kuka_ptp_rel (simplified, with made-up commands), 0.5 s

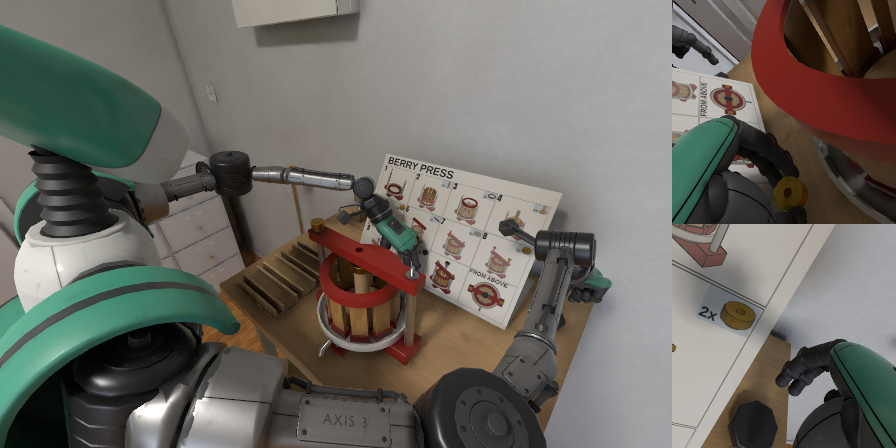R joints 80 48 -62 63 57 -59 27, 708 -387 73, 0 0 -100, 98 -20 0, 60, tips 15 9 124, 24 84 125, 7 84 126, -10 41 66, -22 39 59. L joints 97 14 -95 66 110 -51 -39, 576 -86 56, 0 0 -100, -13 99 0, 22, tips 15 -28 124, 24 -65 126, 6 -66 125, -10 -41 57, -21 -40 52. Torso joints 177. Base. Camera 129 -460 580, 50 68 -54, 76 -64 -10

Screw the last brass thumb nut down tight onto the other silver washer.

R: PTP_REL {A1 -0.10, A2 -0.07, A3 -0.05, A4 -0.06, A5 -0.06, A6 0.08, A7 0.06}
R: GRIP(60.5)
L: PTP_REL {A1 12.59, A2 -3.20, A3 -4.49, A4 7.67, A5 -10.20, A6 3.16, A7 37.23}
L: GRIP(6.9)
L: SET_ring({ring_x -0.6, ring_y -2.5, ring_z -1.1})
L: SET_little({little_x -0.3, little_y -0.8, little_z -0.9})
